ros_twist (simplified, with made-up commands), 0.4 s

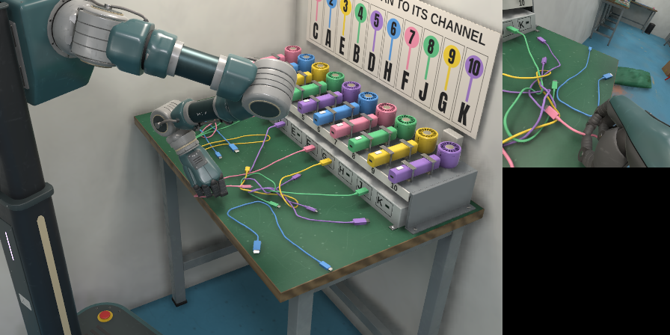R 269 -271 19, 32 -7 -95, -35 -94 -5, 0, tips 17 41 106, 19 50 107, 7 45 62, -10 43 55, -22 42 51. Base. Camera -606 -1108 892, 64 54 -55, 64 -76 0

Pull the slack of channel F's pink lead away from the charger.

twist: {linear: {x: -0.021, y: 0.018, z: 0.030}, angular: {x: -0.03, y: -0.13, z: 0.00}}
gripper: {position: 0.000}
thumb: {thumb_x: 0.000, thumb_y: 0.000, thumb_z: 0.000}
index: {index_x: 0.000, index_y: 0.000, index_z: 0.000}
middle: {middle_x: 0.000, middle_y: 0.000, middle_z: 0.000}
ring: {ring_x: 0.000, ring_y: 0.000, ring_z: 0.000}
little: {little_x: 0.000, little_y: 0.000, little_z: 0.000}
cmd_vel: {linear: {x: 0.000, y: 0.000}, angular: {z: 0.000}}
